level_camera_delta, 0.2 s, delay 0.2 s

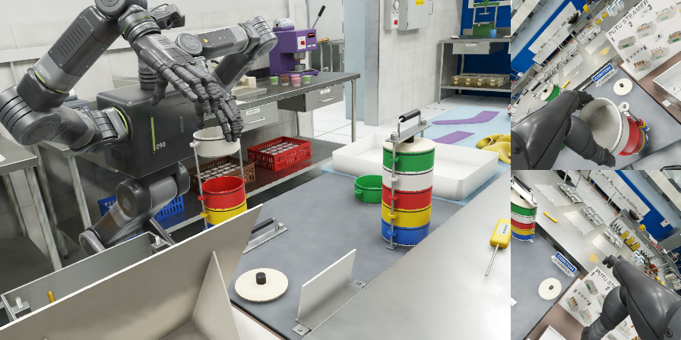R -141 144 733, 0 100 0, 79 0 -61, 96, tips 15 -36 106, 21 130 107, 4 130 108, -13 130 105, -31 124 85. L -124 258 986, 0 100 1, -67 -1 74, 96, tips 16 13 122, 21 -109 122, 4 -108 125, -13 -105 122, -28 -103 103. Base. Camera 542, -3 34 94, 100 9 0

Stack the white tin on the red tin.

R500500500i500500500m500500501r500500500l500502499 L502569500500500500496t498488502i499509503m501513502r501504501l500500500 B500500500
